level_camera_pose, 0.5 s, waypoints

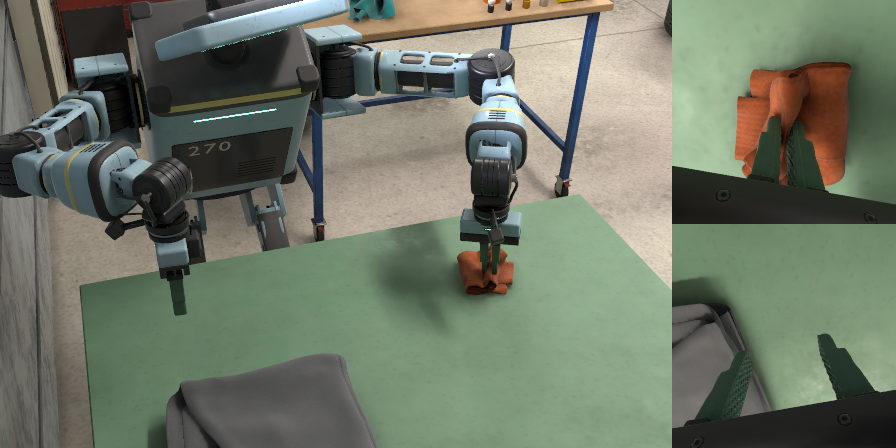R -264 927 1075, 2 100 -9, -24 9 97, 61. L 303 1060 1314, 9 100 -3, -96 9 26, 8. Base. Camera 1091, 0 59 81, 100 0 0
R434732519502600491476509597061 L576765579509600497404509526008 B500500500

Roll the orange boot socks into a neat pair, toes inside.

L574761579516599496404516522006 B501500500
